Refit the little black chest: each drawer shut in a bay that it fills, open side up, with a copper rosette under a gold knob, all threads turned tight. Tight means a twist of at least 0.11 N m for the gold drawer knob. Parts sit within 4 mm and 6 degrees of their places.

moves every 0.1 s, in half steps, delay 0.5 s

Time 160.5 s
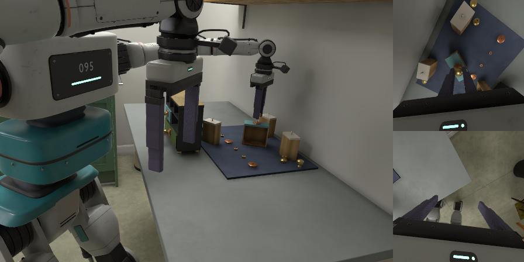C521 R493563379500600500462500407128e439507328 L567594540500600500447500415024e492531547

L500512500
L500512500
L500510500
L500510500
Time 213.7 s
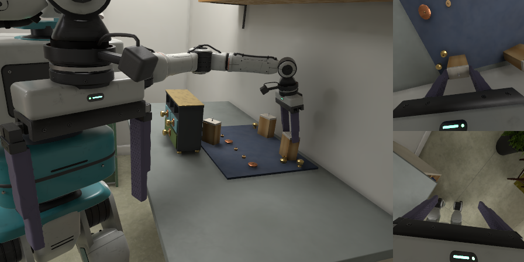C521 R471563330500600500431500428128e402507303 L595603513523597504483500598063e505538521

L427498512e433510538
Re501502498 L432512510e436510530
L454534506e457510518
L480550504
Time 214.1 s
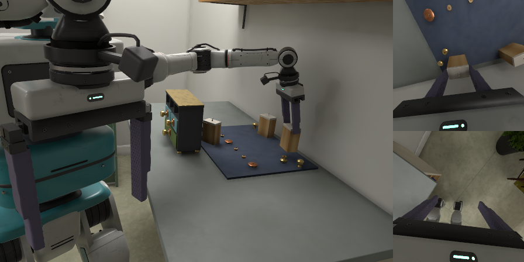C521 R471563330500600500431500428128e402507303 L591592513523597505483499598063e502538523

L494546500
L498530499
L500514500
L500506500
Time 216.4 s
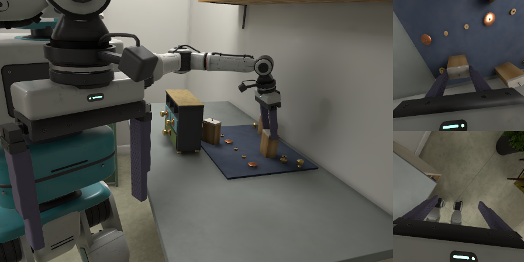C521 R471563330500600500431500428128e402508303 L576604516523597504482500598076e487541530

L500480500
L500470500
L500464500
L500466500
L500474500
L500486500
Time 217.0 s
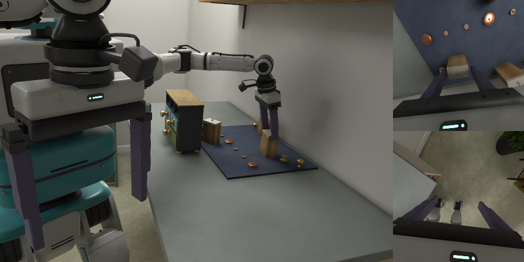C521 R471563330500600500431500428128e402508303 L576603516523597504482500598076e487541530

hold
hold
hold
L494492487503510503469
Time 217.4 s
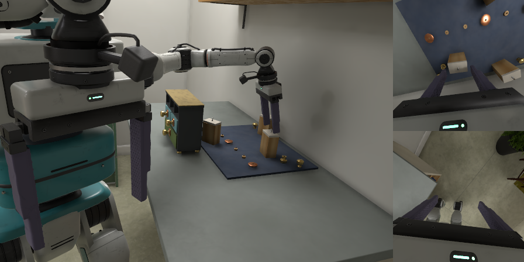C521 R471563330500600500431500428128e402508303 L576595516524597504482500598076e488540529

L483486474504522508500
L465490451506540513500
L450500432507556519500e509498499
L441508416505568523500e517502493
L440520412503572524500e519502492
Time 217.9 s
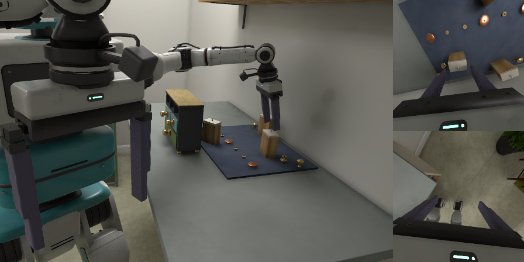C521 R471563330500600500431500428128e402508303 L576594515523597504485499599076e488539529

L448550427502560521500
L462578448500544515500
L481588475498524508500
L494582492
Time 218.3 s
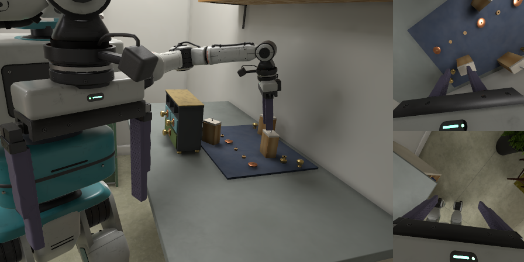C521 R471563330500600500431500428128e402508303 L568593503513599502518495598045e490539528

L498560499
L500534500
L500516500
L500508500500500500500
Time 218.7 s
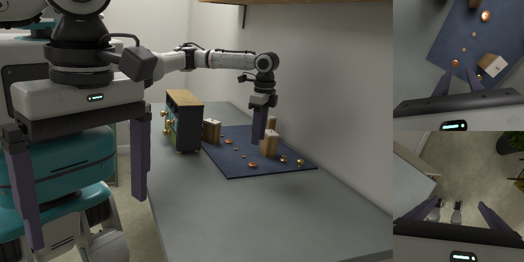C521 R471563330500600500431500428128e402508303 L557608489500600501557499582045e493538527

hold
hold
L500500500
hold
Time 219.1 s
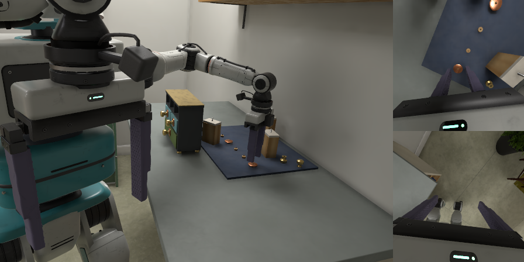C521 R471563330500600500431500428128e402508303 L557617489500600500557500582045e494538527

hold
L500510500e499506502
L498520499e502506501
L499520497e502502501
L501516498e502500501
L500510500e503502499
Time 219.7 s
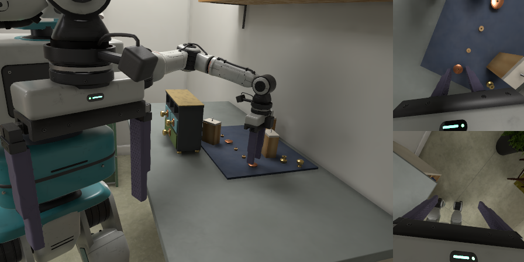C521 R471563330500600500431500428128e402508303 L557618488500600500557500582045e494538527

hold
hold
hold
L500500500500500500477
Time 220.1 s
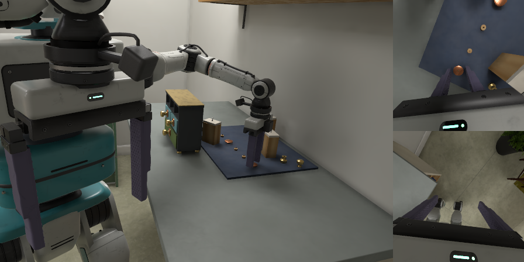C521 R471563330500600500431500428128e402508303 L557622488500600500557500582045e494539527

hold
hold
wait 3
L500490500
L500472500
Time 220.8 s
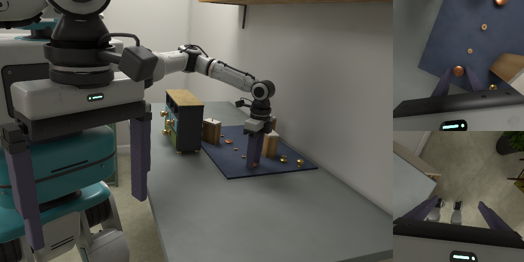C521 R471563330500600500431500428128e402508303 L557622488500600500557500582042e494539527

L500446500
L502420501500498500500
L510410516500484500500
L526412538499458502500e508504496
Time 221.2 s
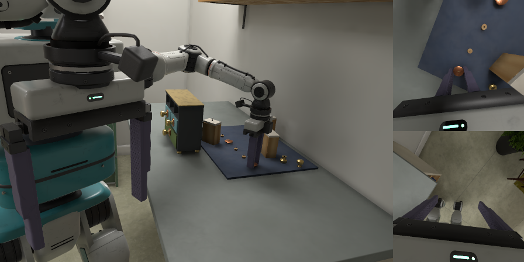C521 R471563330500600500431500428128e402508303 L557621488500600500557500582032e494539527

L544434560499432502500e517504493
L555468576502414501500e523500488
L558490581502410501500e525500487
L553498576501418498500
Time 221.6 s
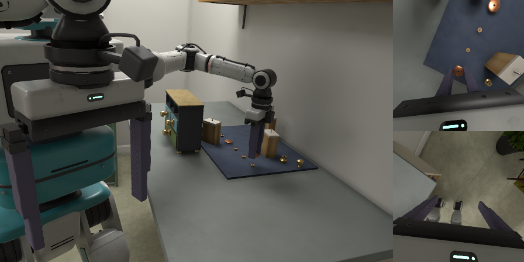C521 R471563330500600500431500428128e402508303 L558608489501600500555499583032e493538527

L543500562503434499500
L529502541503456499500
L516502522503476499500
L506500513503488499500
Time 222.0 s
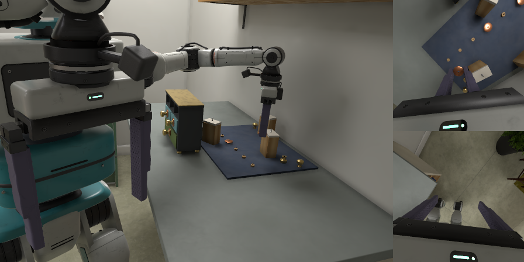C521 R471563330500600500431500428128e402507302 L567596503499600500504500600032e497538525

L505500506501494498500
hold
hold
hold
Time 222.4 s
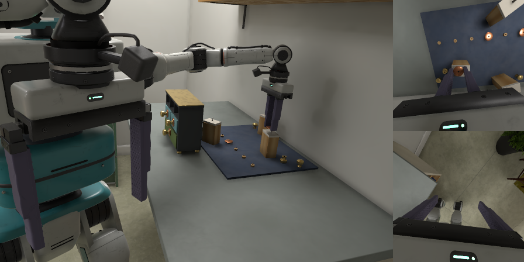C521 R471563330500600500431500428128e402508302 L575596515500600500460500592032e501538523

hold
hold
L500502500
L500506500499500502500
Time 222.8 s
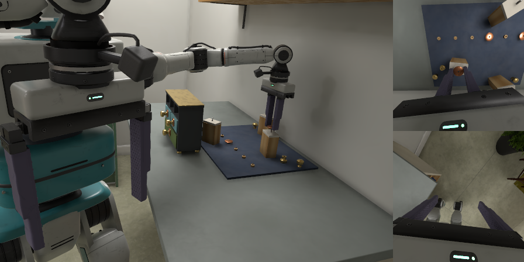C521 R471563330500600500431500428128e402507302 L576596515501600500458500591032e501538523

L500508500
L501510498
L500510500
L500510500
L500512500
L500512500
hold
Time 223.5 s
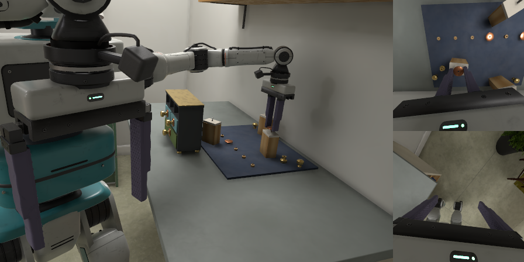C521 R471563330500600500431500428128e402507302 L576598515500600500458500591032e502538523

L500502500
hold
hold
L500500500500500500511
